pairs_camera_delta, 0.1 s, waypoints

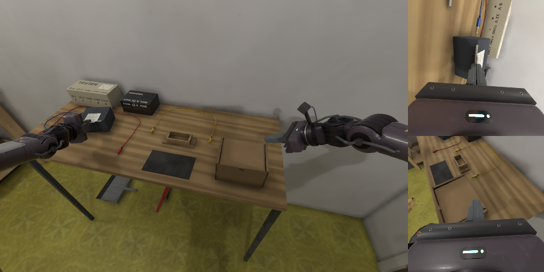R 228 11 646, -63 11 77, 59 -57 57, 0. L -520 -61 822, -9 -33 94, -4 -94 -33, 0. Base. Head 13 44. Camera 616, 0 -72 -70

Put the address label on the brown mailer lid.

R: position x=+0 y=+0 z=+0 rotation rx=+0.0 ry=-0.2 rz=+0.1 grip=+1 | L: position x=+1 y=-14 z=-17 rotation rx=+0.1 ry=+0.3 rz=-0.4 grip=+1 | base forward=+0 left=+0 turn_left=+0.0 | head pan=-0.5 tilt=+0.1
